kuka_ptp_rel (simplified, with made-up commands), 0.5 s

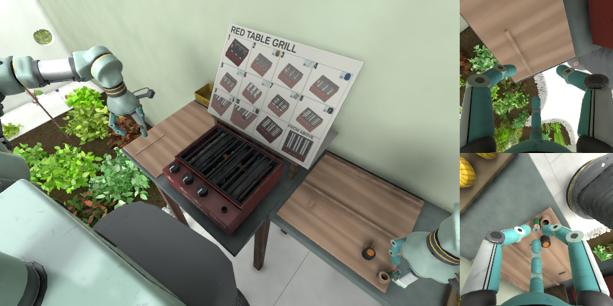R joints 86 73 -96 106 -124 97 79, 424 -433 69, 0 0 -100, -25 97 0, 23, tips 0 -20 147, 17 10 147, -17 10 147. L joints 118 72 -122 111 -114 98 -90, 411 419 141, 0 0 -100, -11 -99 0, 74, tips 0 45 147, 39 -22 146, -39 -23 146. Torso joints 399. Base. Camera 117 -200 676, 51 39 -77, 54 -84 -7

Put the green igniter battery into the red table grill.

R: PTP_REL {A1 -2.47, A2 -0.50, A3 -0.09, A4 -0.77, A5 -0.09, A6 -2.89, A7 1.22}
R: GRIP(23.4)
